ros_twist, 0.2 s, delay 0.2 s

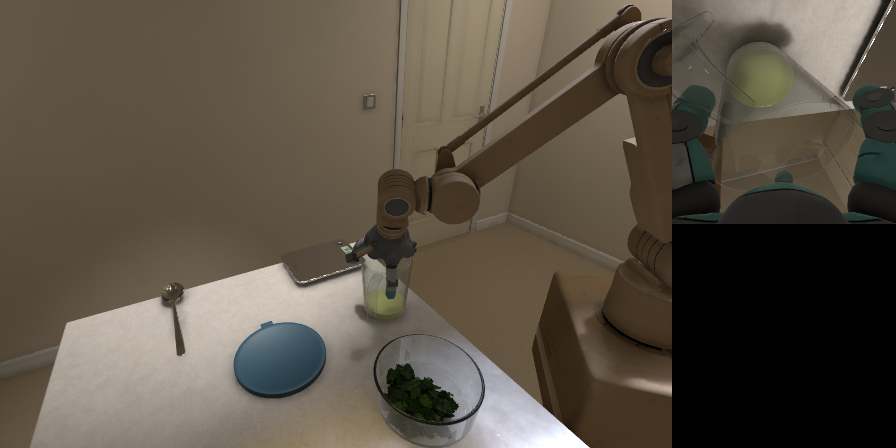R 567 43 130, 13 -32 -94, 34 -88 34, 129, tips 0 -75 120, 65 37 120, -65 38 120. Camera 442 723 582, 30 -84 -45, -95 -32 -3

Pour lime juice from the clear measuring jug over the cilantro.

twist: {linear: {x: 0.000, y: 0.000, z: 0.000}, angular: {x: 0.00, y: 0.00, z: 0.00}}
gripper: {position: 0.121}
thumb: {thumb_x: 0.000, thumb_y: 0.012, thumb_z: 0.000}
index: {index_x: -0.009, index_y: -0.005, index_z: -0.005}
middle: {middle_x: 0.000, middle_y: 0.000, middle_z: 0.000}
